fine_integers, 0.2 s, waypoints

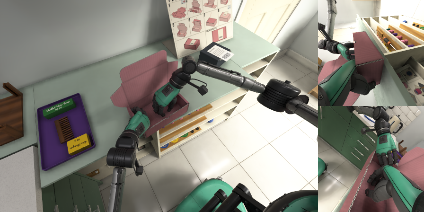R 550 -31 918, 0 0 -100, 7 100 0, 16, tips 15 32 125, 21 63 126, 4 63 125, -12 63 122, -27 65 110. L 597 100 932, 83 -3 -55, 3 100 -1, 7, tips 15 -37 124, 21 -59 124, 4 -60 124, -12 -59 122, -28 -58 109. Base. Camera 291 185 1464, 46 -32 -83, -60 -80 -3
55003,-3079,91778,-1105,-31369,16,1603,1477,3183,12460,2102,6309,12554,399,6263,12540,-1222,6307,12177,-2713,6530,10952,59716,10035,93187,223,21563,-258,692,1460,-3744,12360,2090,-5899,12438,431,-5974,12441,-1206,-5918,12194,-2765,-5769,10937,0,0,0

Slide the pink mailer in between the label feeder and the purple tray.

55030,-3016,90611,-1082,-31287,-40,1363,1681,3380,12454,2105,6214,12547,397,6313,12583,-1221,6257,12126,-2717,6541,10950,59877,10063,91840,255,21587,-248,0,1331,-4184,12241,2086,-5799,12409,470,-5878,12406,-1255,-5749,12124,-2768,-5750,10933,-6,-3,-3
